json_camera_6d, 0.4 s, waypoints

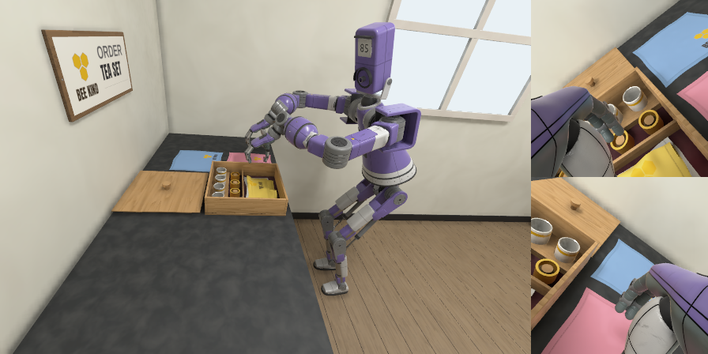R -50 -175 1323, -10 87 49, -99 -4 -12, 58, tips 15 10 124, 21 83 125, 4 83 125, -13 84 122. L -37 -84 1165, -10 87 48, 99 5 12, 58, tips 15 -10 124, 21 -83 125, 4 -83 125, -13 -84 122. Base. Camera 648, 10 -87 -49
{"right": {"position": [-0.050, -0.175, 1.323], "rotation": [0.079, 0.497, -0.864, -0.992, -0.044, -0.117], "gripper": 0.058, "thumb": [0.015, 0.010, 0.124], "index": [0.021, 0.083, 0.125], "middle": [0.004, 0.083, 0.125], "ring": [-0.013, 0.084, 0.122]}, "left": {"position": [-0.037, -0.084, 1.165], "rotation": [-0.078, -0.491, 0.868, 0.992, 0.045, 0.115], "gripper": 0.058, "thumb": [0.015, -0.010, 0.124], "index": [0.021, -0.083, 0.125], "middle": [0.004, -0.083, 0.125], "ring": [-0.013, -0.084, 0.122]}, "base": [0.000, 0.000, 0.000]}

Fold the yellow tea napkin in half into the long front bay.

{"right": {"position": [-0.050, -0.170, 1.316], "rotation": [0.079, 0.497, -0.864, -0.993, -0.040, -0.113], "gripper": 0.049, "thumb": [0.015, 0.018, 0.124], "index": [0.021, 0.077, 0.125], "middle": [0.004, 0.078, 0.125], "ring": [-0.013, 0.078, 0.122]}, "left": {"position": [-0.036, -0.079, 1.157], "rotation": [-0.078, -0.491, 0.868, 0.993, 0.042, 0.113], "gripper": 0.050, "thumb": [0.015, -0.017, 0.124], "index": [0.021, -0.077, 0.125], "middle": [0.004, -0.078, 0.125], "ring": [-0.013, -0.078, 0.122]}, "base": [0.000, 0.000, 0.000]}
